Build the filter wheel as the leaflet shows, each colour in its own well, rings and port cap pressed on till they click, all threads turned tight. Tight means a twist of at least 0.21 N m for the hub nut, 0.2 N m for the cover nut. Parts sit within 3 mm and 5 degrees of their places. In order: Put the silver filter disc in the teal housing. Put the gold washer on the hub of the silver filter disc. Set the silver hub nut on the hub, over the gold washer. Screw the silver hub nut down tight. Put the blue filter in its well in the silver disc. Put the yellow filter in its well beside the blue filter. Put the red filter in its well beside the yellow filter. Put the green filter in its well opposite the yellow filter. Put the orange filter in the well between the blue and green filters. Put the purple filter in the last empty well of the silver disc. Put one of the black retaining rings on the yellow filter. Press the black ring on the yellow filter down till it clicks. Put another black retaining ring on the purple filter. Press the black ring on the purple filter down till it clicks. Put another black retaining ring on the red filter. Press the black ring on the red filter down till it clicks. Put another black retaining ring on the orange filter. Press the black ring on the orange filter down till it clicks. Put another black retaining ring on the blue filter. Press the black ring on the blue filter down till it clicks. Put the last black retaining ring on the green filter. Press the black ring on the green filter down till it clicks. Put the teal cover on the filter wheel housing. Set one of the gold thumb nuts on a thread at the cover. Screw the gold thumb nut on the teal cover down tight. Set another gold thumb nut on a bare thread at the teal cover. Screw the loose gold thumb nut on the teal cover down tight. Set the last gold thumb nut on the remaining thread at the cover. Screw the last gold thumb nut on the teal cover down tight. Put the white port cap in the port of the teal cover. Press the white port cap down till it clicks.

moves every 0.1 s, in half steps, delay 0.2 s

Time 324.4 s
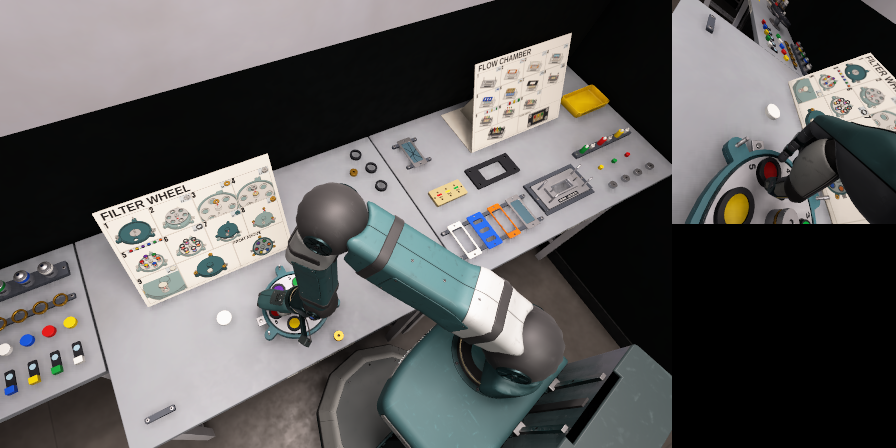C561 R481763330503600509405500532016t515525624i515568625m506544574e507622321

R501502502492510503500t500507499i500492498m500500497
R501502502494510502500t500502501i500499500m500500501
R500502500494508502500t500498500i500501500m500500501
R500502500494508502500t500501500i500497500m500500501
R500504500496508501500t500501500i499500500m500500501
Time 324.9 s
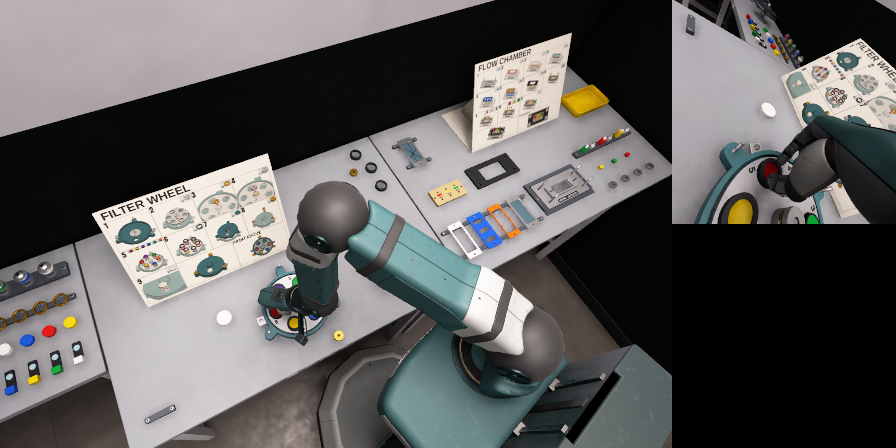C561 R481763331501600503409500540008t515530624i516563625m506543574e507623322

R503506501496506501500t500505499i500496499m500500499
R502506499t500499501i500504501m500500501
R500508500
R500512500i500505501
R500516500t500497501i499506502
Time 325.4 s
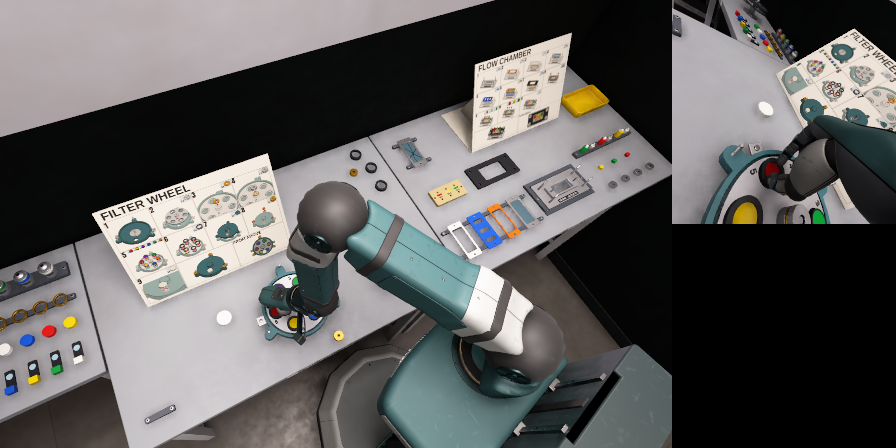C561 R481764331500600500410500544006t515531624i516560624m506543574e507623322

R500518500
R500520500i498507502
Rt500496501
Ri499509502
Rt500496501
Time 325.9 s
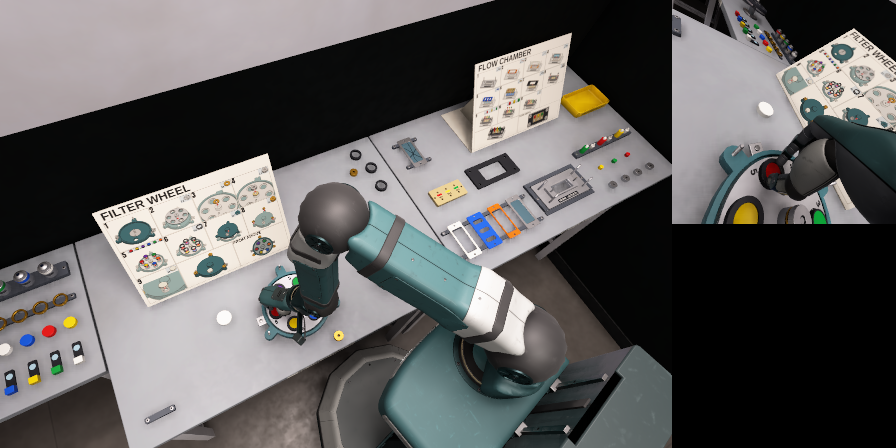C561 R481764330500600500410500544006t515531624i516560625m506543574e507624322

Ri498510502
Rt500490501i498516501
R503506501t501483501i499524501
R504488505t501486501i499520501
R512466521500506500500t500483500i500516499
R525452540499514503500t500493499i501502499
R538458565499522503500t500497500i501499500
R548468585498528501500t500501500
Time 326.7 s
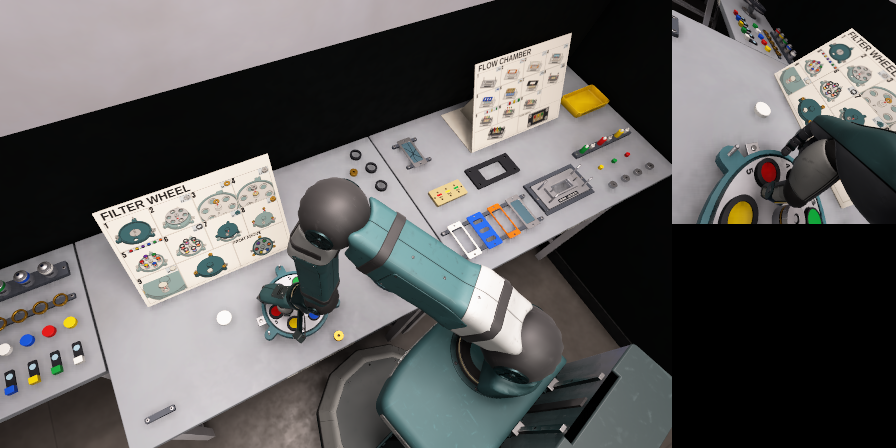C561 R483760333500600500412500547035t515514625i515584625m506544574e511618324

R552476592496532501500i500497500
R556482595497534503500
R558488596499534503500
R557490598499532503500
R557494598499532503500
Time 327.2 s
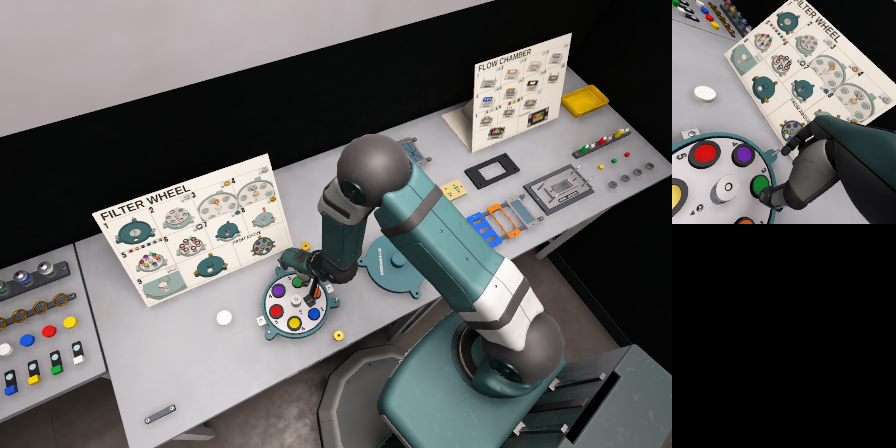C561 R497752358497600497431500573034t515513625i515580625m506544574e524612339

R557496598497532503500
R558498596497532503500
R558498596499530504500
R561502597499530504500
R561502597499530504500
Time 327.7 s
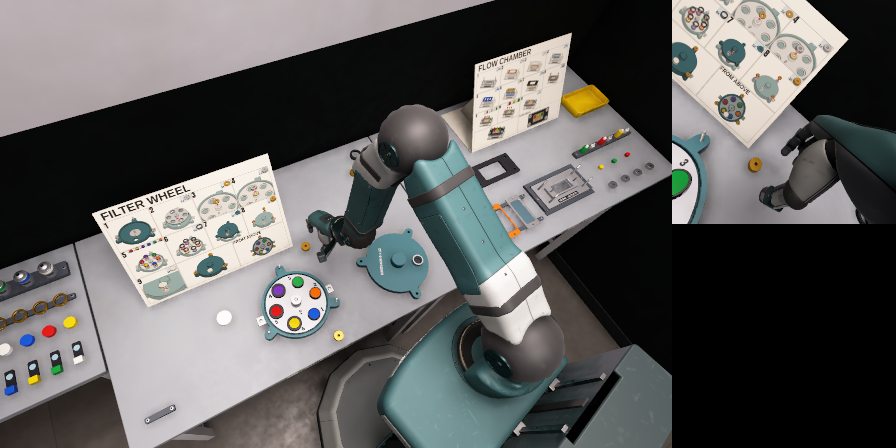C561 R510751382493600496454500589034t515513625i515580625m506544574e539612351

R560504595499528504500
R560506595499526504500
R558506596499524504500
R557508594499524504500
R559510593499522504500
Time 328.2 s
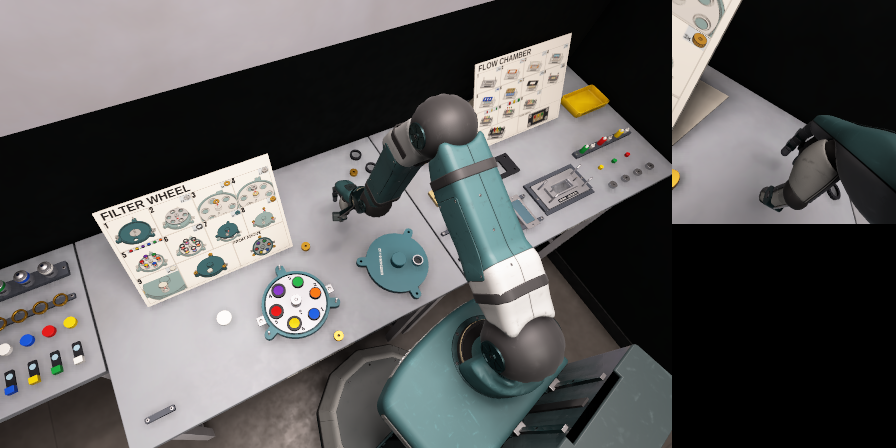C561 R526752410487599497481500598034t515513625i515580625m506544574e552617360

R559512593501522504500
R559514593501520504500
R559516591501518504500
R556520590501518504500
R555524587501516502500
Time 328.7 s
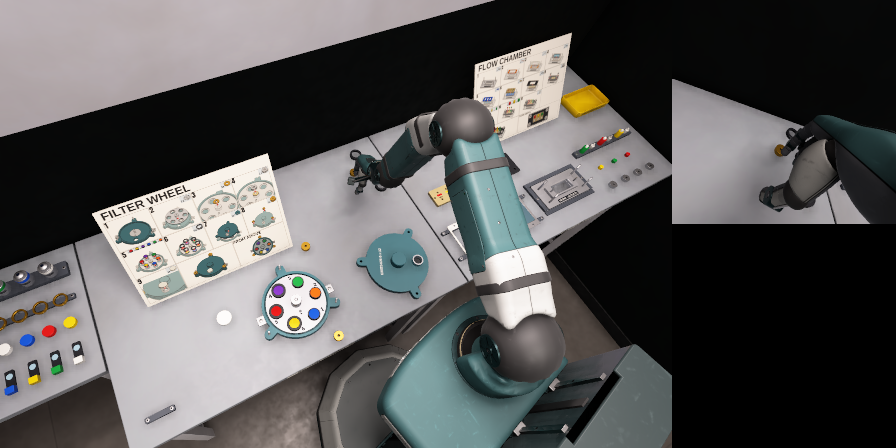C561 R540756433483599499499501600034t515513625i515580625m506544574e562627367

R546526575501512502500
R536528559503508501500
R526528537503506501500
R514524521
R507514508
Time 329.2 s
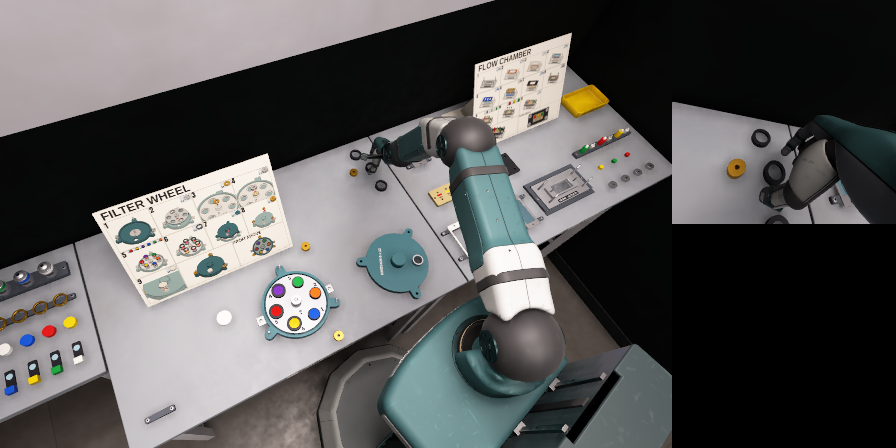C561 R552763453481598501511501599034t515513625i515580625m506544574e569642370

R503506503
hold
hold
hold
R500508500
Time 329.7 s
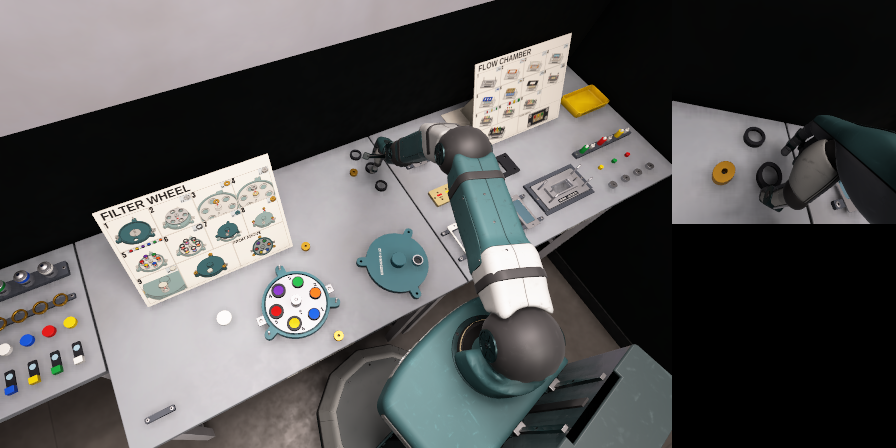C561 R553765455481598502512500599034t515513625i515580625m506544574e569645371

R501518502
R499524503
R500524500500500500500t500504500i500495501
R500520500
R500514500t500504500i500495500
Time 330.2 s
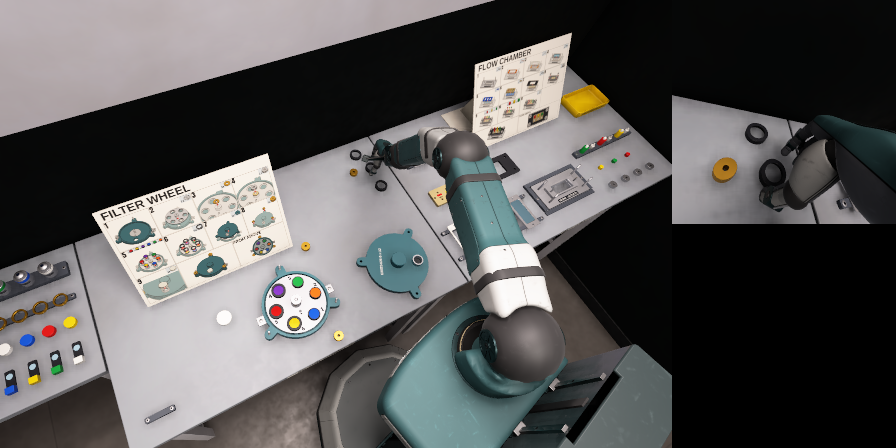C561 R553770455481598502512500599033t515514625i515579625m506544574e569650371

R500508500t500504500i500494500
Rt500504500i500493500
Rt500505500i500494500
Rt500505500i500493500
Rt500505500i500492500
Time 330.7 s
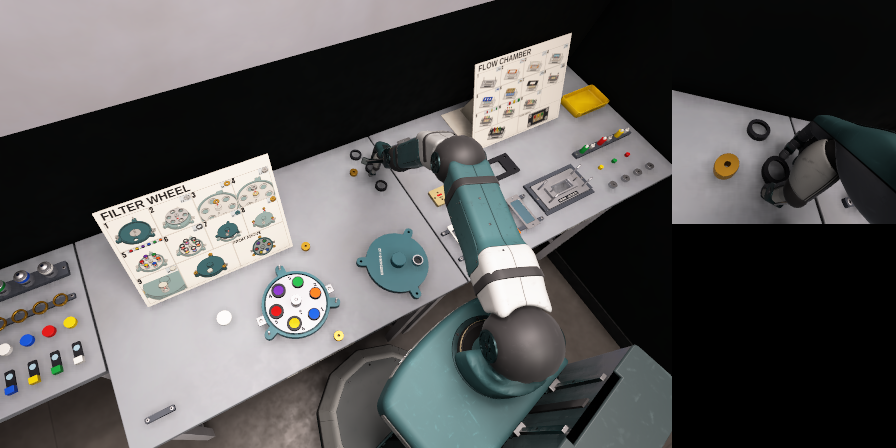C561 R553771456481598502512500599023t516518625i515570626m506544574e569652371

Rt499503499i500496499
R499502498t500507499i501492498m500500498
R500492494t500511498i501489497m500500497
R496476489i502489497
R488468472500496500500t501508499i501492498m500500497
R479470448500494500500t501505499i501496499m500500497
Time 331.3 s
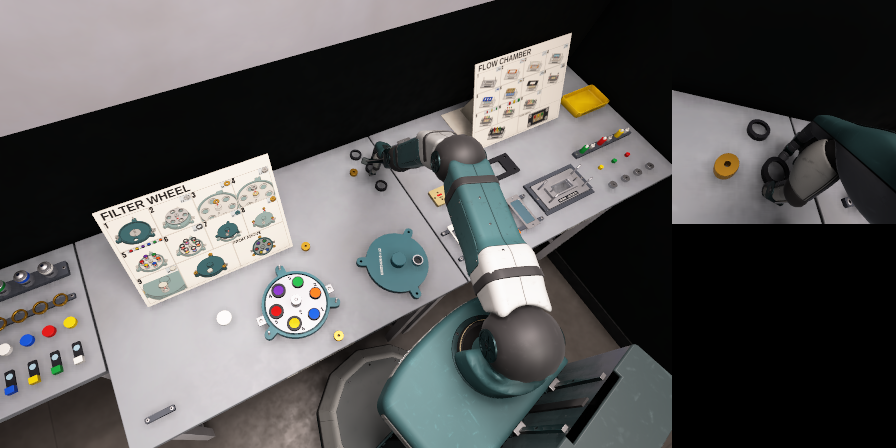C561 R552769455481598502512500599021t515519625i515568626m507544572e569648371

R470474428500494500500t501506499i500495499m500500497
R463478416500492500500t500507499i500494499m500500497
R460484406497490499500t501508499i501492498m500500497
R458488402497488499500t501509499i501491498m500500497
R459490404500488500500t501510498i502490497m500500497
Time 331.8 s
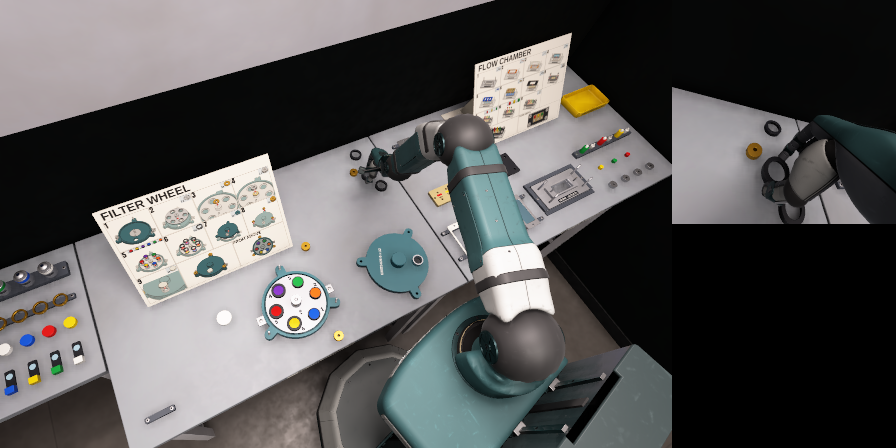C561 R546763437481598502506499600022t515519624i515569626m507544568e564632368

R457492405498488501500t500511498i501490498m500500497
R456496403498488501500m500501498
R456496403498486501500t501511498i501490498m500501498
R456496403500484500500
R456498403498484501500
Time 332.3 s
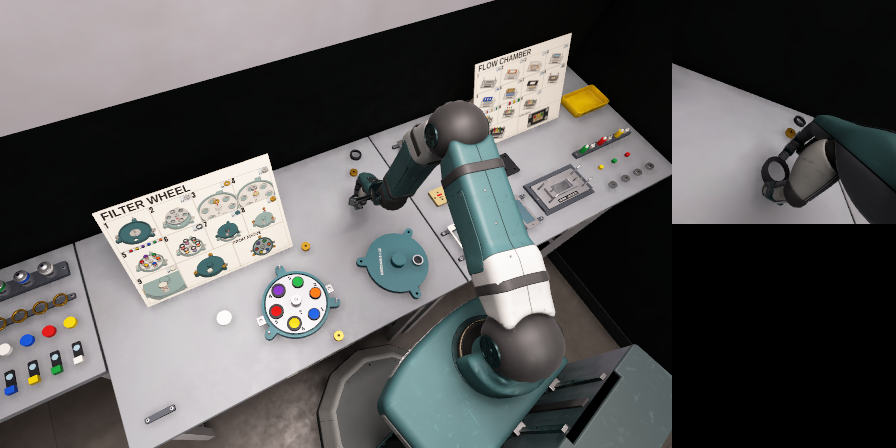C561 R535760411481598499495499600022t515520624i515569626m507544564e555623363

R456498403498482501500
R456498403500482500500
R456500403498480501500
R456502403498478501500
R456502403500478500500
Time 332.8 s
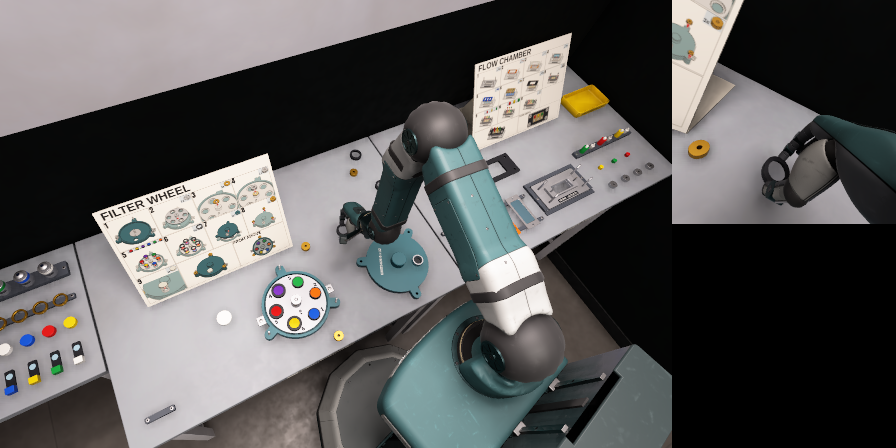C561 R523759382482598496476500597022t516520624i515569626m507545563e543620357

R456502401498476501500
R456502403498476501500
R458504409498476501500
R464504419500478500500
R469506432500480500500
